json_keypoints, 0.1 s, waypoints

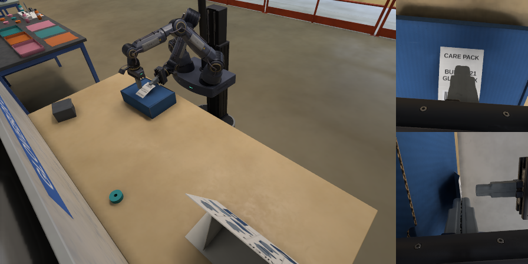R 479 31 916, 97 18 -14, 14 2 99, 0. L 563 37 944, 0 -2 -100, 7 -100 2, 0. Base. Camera 1077 1152 1675, -46 -54 -70, -72 69 -6
{"right": {"points": [362.2, 9.6, 932.3, 477.8, 30.4, 905.6, 480.6, 30.9, 925.6]}, "left": {"points": [563.0, 39.6, 1063.5, 563.9, 27.4, 943.7, 562.5, 47.3, 943.3]}, "base": [0.0, 0.0, 0.000]}

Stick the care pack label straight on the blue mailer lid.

{"right": {"points": [359.0, 8.0, 922.5, 474.3, 29.8, 895.7, 477.1, 30.3, 915.8]}, "left": {"points": [564.1, 39.1, 1051.2, 564.9, 27.5, 931.4, 563.6, 47.5, 931.1]}, "base": [-0.8, 0.0, 0.000]}
